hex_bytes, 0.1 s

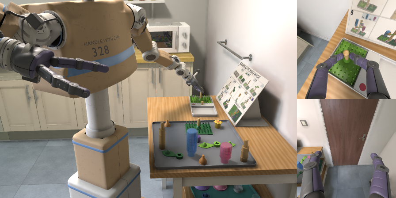R -109 154 482, 95 29 -7, -7 -1 -100, 126, tips 0 -74 146, 0 74 147. L 333 631 1646, 60 74 29, 43 0 -90, 12, tips 0 15 145, 0 -14 147. Base. Camera 713, -1 38 92, 100 2 0

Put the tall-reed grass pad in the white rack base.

8008008008008008000008008008008008008008018067FF800800800CFE80081A8008007F2800800800800
